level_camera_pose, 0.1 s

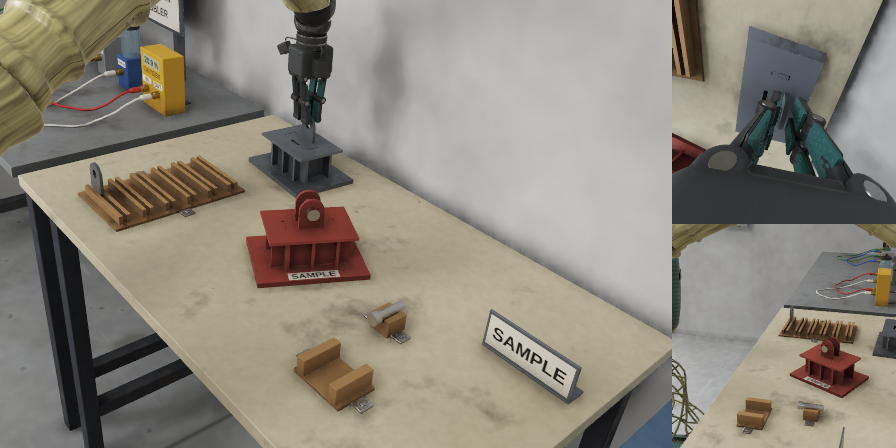R -17 570 1418, 0 100 0, 81 0 59, 16. Base. Camera 708, 4 51 86, 100 -8 0
R496643604500600500581500559016 B500500500

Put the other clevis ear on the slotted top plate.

R491634602500600500580500559016
